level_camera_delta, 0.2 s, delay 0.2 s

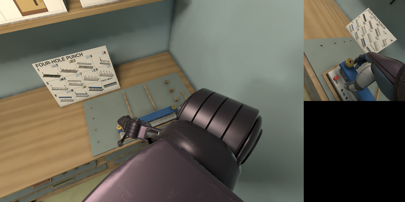R -142 698 232, 0 100 0, -67 0 74, 52, tips 12 9 104, 20 78 105, 5 68 106, -8 34 56, -18 33 49. Base. Head -48 60. Camera 827, 0 87 49, 100 0 0

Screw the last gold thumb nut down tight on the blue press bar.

R500500472500500500493t500500500i498484500m500500500r500500500l500500502 B500500500 E501500
